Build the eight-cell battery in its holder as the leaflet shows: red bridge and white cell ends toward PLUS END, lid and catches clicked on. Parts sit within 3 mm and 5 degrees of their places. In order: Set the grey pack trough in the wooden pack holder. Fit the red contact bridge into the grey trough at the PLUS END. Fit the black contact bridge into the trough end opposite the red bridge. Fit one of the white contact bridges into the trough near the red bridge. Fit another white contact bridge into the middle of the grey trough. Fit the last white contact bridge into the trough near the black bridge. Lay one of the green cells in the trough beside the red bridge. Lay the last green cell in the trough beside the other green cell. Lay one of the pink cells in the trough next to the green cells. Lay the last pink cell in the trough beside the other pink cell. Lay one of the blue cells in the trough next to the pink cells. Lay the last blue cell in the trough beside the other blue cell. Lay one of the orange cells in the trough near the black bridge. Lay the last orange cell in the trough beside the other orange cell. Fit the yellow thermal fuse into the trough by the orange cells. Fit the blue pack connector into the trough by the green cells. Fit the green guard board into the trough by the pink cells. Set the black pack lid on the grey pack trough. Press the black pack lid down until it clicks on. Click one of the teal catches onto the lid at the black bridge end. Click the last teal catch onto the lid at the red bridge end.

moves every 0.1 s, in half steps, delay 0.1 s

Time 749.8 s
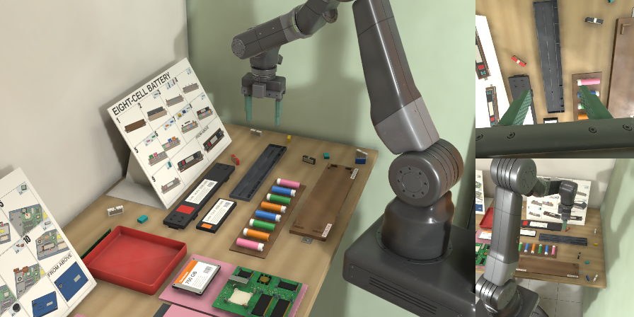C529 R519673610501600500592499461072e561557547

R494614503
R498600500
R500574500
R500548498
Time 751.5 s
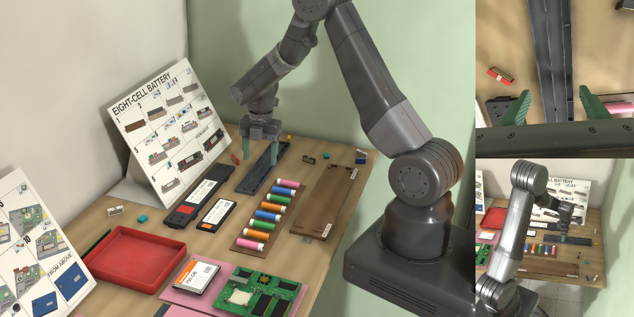C529 R518701611500600500592500461072e548571560

R519506528
R519510528
R512520517
R507528505
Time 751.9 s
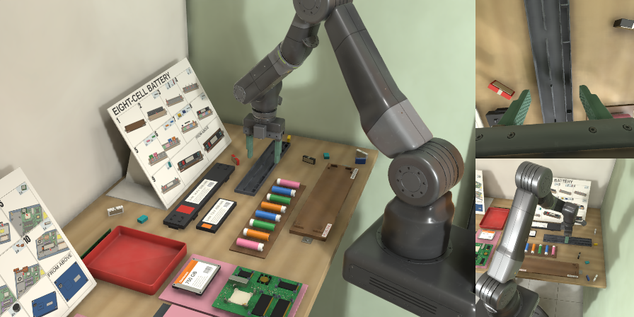C529 R521703617500600500592500461072e549573564

R502528500
R500522498
R500510498
hold
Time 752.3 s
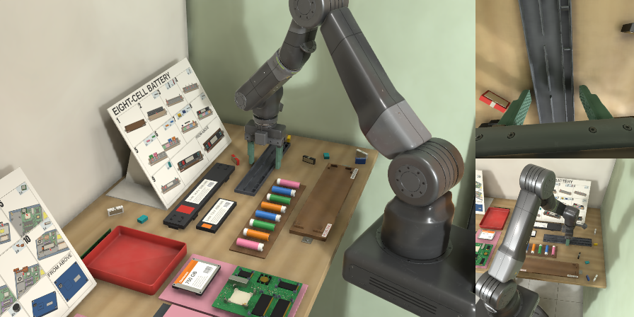C529 R522709617500600500592500461072e547577567

hold
R502498498500500500476
hold
R500500500
R500500500
hold
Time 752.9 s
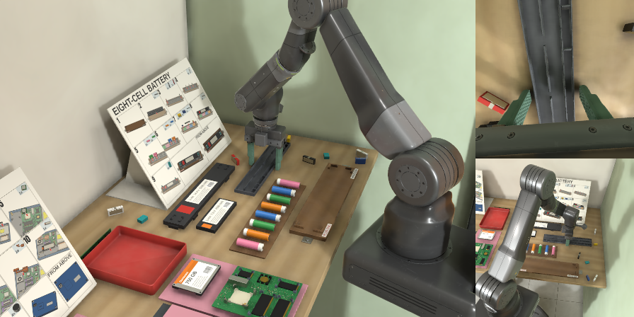C529 R522710618500600500592500461063e547577567

hold
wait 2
R502484498
R502468498
R505456493
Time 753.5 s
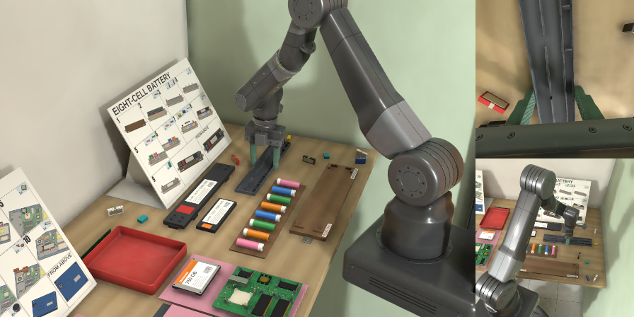C529 R522708618500600500592500461058e547576566

R509450489500498500500
R515460483500486500500
R518476478500470500500
R522484474500458500500
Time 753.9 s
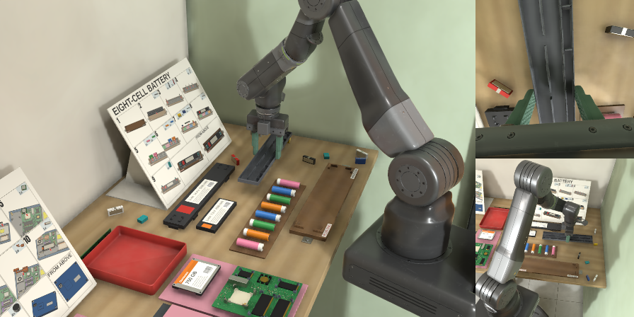C529 R524699615500600500594500465058e552570562

R525486470500450500500
R525488468500446500500
R525490470500446500500
R526492472500446500500
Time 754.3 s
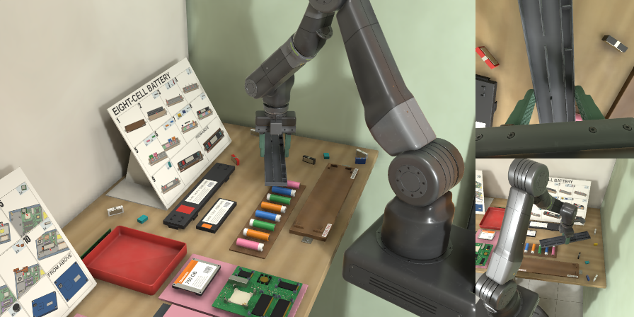C529 R529696609500600500600500501058e555565557

R524492472500446500500
R524494474500444498500
R524496474500444498500
R524496474500446500500
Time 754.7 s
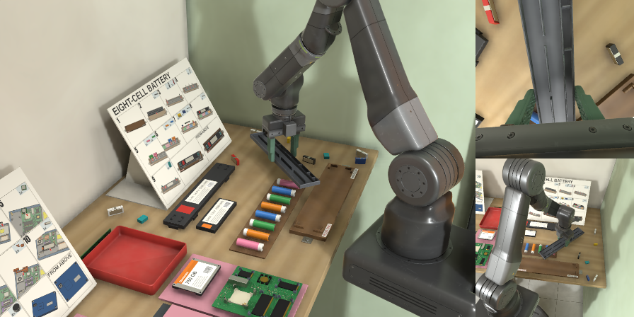C529 R534695603500600500590500543058e558562554

R522496472500446500500
R522496474500444500500
R522498474500444500500
R524498474500444500500
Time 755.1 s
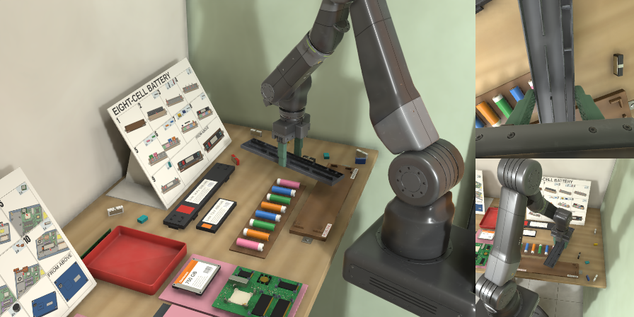C529 R539694598500600500564500577058e561559550

R522498474500444500500
R522498474500446500500
R522500474500446500500
R522500474500444500500
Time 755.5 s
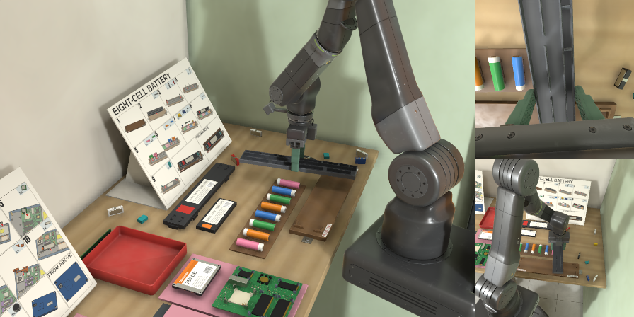C529 R544694592500600500526500596058e564557548

R524500474500444500500
R524502474500444500500
R522502474500444500500
R522502474500446500500
